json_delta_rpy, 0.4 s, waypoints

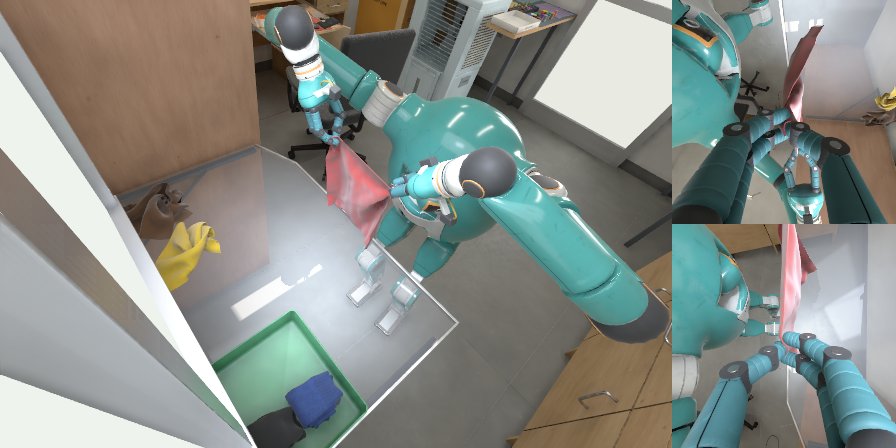R 339 -185 1112, -20 40 -89, 97 -3 -23, 0, tips 0 -4 146, 12 7 147, -12 2 146. L 349 22 1118, -26 -60 -76, 96 -26 -12, 0, tips 0 4 145, 12 -2 147, -12 0 146. Base. Camera 814 228 1574, -50 -38 -78, -71 69 12

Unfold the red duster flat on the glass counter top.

{"right": {"position": {"x": -5.4, "y": -6.4, "z": 2.8}, "rotation": {"roll": -3.3, "pitch": 3.2, "yaw": 0.8}, "thumb": {"thumb_x": 0.0, "thumb_y": 25.2, "thumb_z": -15.8}, "index": {"index_x": 0.0, "index_y": -19.7, "index_z": -10.5}, "middle": {"middle_x": 0.0, "middle_y": -17.1, "middle_z": -9.6}}, "left": {"position": {"x": -6.1, "y": -1.5, "z": -6.9}, "rotation": {"roll": -0.4, "pitch": 10.2, "yaw": 9.6}, "thumb": {"thumb_x": 0.0, "thumb_y": -23.0, "thumb_z": -14.6}, "index": {"index_x": 0.0, "index_y": 19.6, "index_z": -11.1}, "middle": {"middle_x": 0.0, "middle_y": 16.9, "middle_z": -10.1}}, "base": {"forward": 0.0, "left": 0.1, "turn_left": 0.0}}
